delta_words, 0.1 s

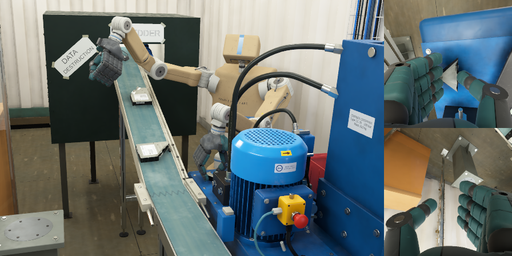R -414 345 1881, -35 84 -41, 74 -2 -67, 45, tips 0 -38 181, 43 33 184, 14 33 184, -14 33 184, -43 33 184. L 96 705 1664, -16 99 -3, 96 16 21, 29, tips 0 33 180, 43 -22 184, 14 -22 184, -14 -22 184, -43 -22 184. Camera 742, 1 29 96, 100 -3 0

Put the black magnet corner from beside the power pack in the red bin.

R right 0 close 1t500500500i500500500m500500500r500500500l500500500 L right 1 up 16 away 3 tipnear 1 cw 3 tipleft 3 close 15t500489497i500504498m500504498r500504498l500504498
